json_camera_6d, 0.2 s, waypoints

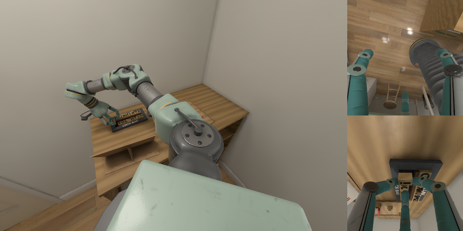R -357 27 700, 30 56 77, -5 -80 60, 30, tips 0 -24 147, 22 12 147, -17 10 145. L -427 324 126, 0 73 68, 27 -66 70, 142, tips 0 82 147, 71 -41 147, -71 -41 147. Base. Head -74 43. Camera 1412, 0 -73 -68
{"right": {"position": [-0.357, 0.027, 0.700], "rotation": [-0.952, 0.218, 0.214, -0.049, -0.801, 0.597], "gripper": 0.030, "thumb": [0.000, -0.024, 0.147], "index": [0.022, 0.012, 0.147], "middle": [-0.017, 0.010, 0.145]}, "left": {"position": [-0.427, 0.324, 0.126], "rotation": [-0.962, -0.189, 0.199, 0.274, -0.656, 0.703], "gripper": 0.142, "thumb": [0.000, 0.082, 0.147], "index": [0.071, -0.041, 0.147], "middle": [-0.071, -0.041, 0.147]}, "base": [0.000, 0.000, 0.000], "head": [-1.292, 0.751]}

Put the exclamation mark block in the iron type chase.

{"right": {"position": [-0.357, 0.037, 0.708], "rotation": [-0.956, 0.184, 0.227, -0.012, -0.801, 0.598], "gripper": 0.015, "thumb": [0.000, -0.021, 0.146], "index": [0.019, 0.008, 0.145], "middle": [-0.017, 0.010, 0.145]}, "left": {"position": [-0.427, 0.324, 0.126], "rotation": [-0.962, -0.190, 0.198, 0.274, -0.657, 0.702], "gripper": 0.142, "thumb": [0.000, 0.082, 0.147], "index": [0.071, -0.041, 0.147], "middle": [-0.071, -0.041, 0.147]}, "base": [0.000, 0.000, 0.000], "head": [-1.292, 0.751]}
